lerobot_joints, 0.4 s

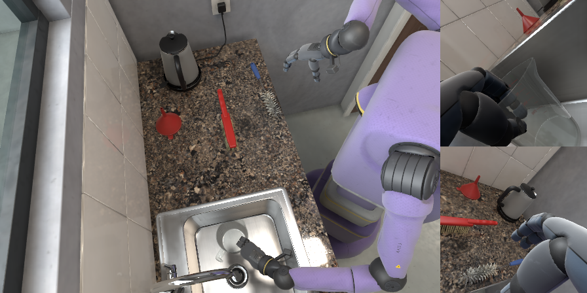R joints 117 4 -89 102 -102 93 -83, 410 60 1252, 0 0 -100, 100 0 0, 83, tips 17 -11 104, 26 92 107, 7 92 107. L joints -29 31 34 88 99 -35 -70, 312 564 858, 41 -2 -91, -91 5 -41, 0, tips 17 -31 105, 26 -46 106, 7 -46 106. Torso joints 443. Camera 248 679 1971, 30 -33 -90, -83 -55 -7
{"right_j1.pos": 117.4, "right_j2.pos": 4.2, "right_j3.pos": -88.7, "right_j4.pos": 102.1, "right_j5.pos": -102.0, "right_j6.pos": 92.9, "right_j7.pos": -82.5, "right_grip.pos": 100, "right_thumb_x.pos": 16.7, "right_thumb_y.pos": -10.8, "right_thumb_z.pos": 104.2, "right_index_x.pos": 26.3, "right_index_y.pos": 91.8, "right_index_z.pos": 106.6, "right_middle_x.pos": 7.2, "right_middle_y.pos": 91.8, "right_middle_z.pos": 106.6, "left_j1.pos": -28.9, "left_j2.pos": 30.8, "left_j3.pos": 34.4, "left_j4.pos": 88.0, "left_j5.pos": 99.4, "left_j6.pos": -35.5, "left_j7.pos": -69.8, "left_grip.pos": 0, "left_thumb_x.pos": 16.7, "left_thumb_y.pos": -31.2, "left_thumb_z.pos": 104.8, "left_index_x.pos": 26.3, "left_index_y.pos": -45.5, "left_index_z.pos": 106.3, "left_middle_x.pos": 7.2, "left_middle_y.pos": -45.6, "left_middle_z.pos": 106.3, "t1.pos": 442.8}

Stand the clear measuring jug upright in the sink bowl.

{"right_j1.pos": 117.3, "right_j2.pos": 4.2, "right_j3.pos": -88.7, "right_j4.pos": 102.0, "right_j5.pos": -102.0, "right_j6.pos": 92.9, "right_j7.pos": -82.5, "right_grip.pos": 100, "right_thumb_x.pos": 16.7, "right_thumb_y.pos": -10.8, "right_thumb_z.pos": 104.2, "right_index_x.pos": 26.3, "right_index_y.pos": 91.7, "right_index_z.pos": 106.6, "right_middle_x.pos": 7.2, "right_middle_y.pos": 91.7, "right_middle_z.pos": 106.6, "left_j1.pos": -28.5, "left_j2.pos": 30.3, "left_j3.pos": 34.4, "left_j4.pos": 87.6, "left_j5.pos": 99.5, "left_j6.pos": -35.5, "left_j7.pos": -70.6, "left_grip.pos": 0, "left_thumb_x.pos": 20.8, "left_thumb_y.pos": -58.8, "left_thumb_z.pos": 91.5, "left_index_x.pos": 26.3, "left_index_y.pos": -24.0, "left_index_z.pos": 92.3, "left_middle_x.pos": 7.2, "left_middle_y.pos": -33.0, "left_middle_z.pos": 99.4, "t1.pos": 442.8}
